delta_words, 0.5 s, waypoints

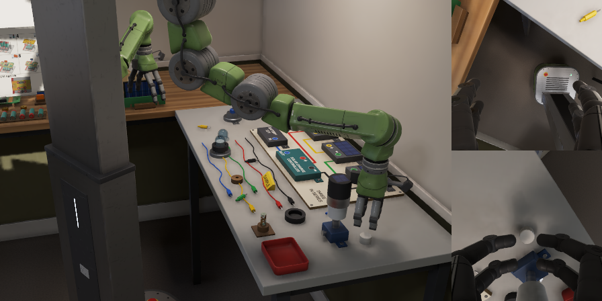R 351 749 1146, 0 100 0, -38 0 -92, 25, tips 18 -21 131, 18 20 131, -18 20 130, -18 -20 130. L -288 669 1873, 0 100 0, 71 0 -71, 126, tips 18 74 147, 18 -74 147, -18 -74 147, -18 74 147. Base. Camera 807, 0 43 90, 100 0 0

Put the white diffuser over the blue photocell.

R right 1 down 56 near 1 tipaway 0 open 1i500500500m500500500r500499500 L near 1 B500500500
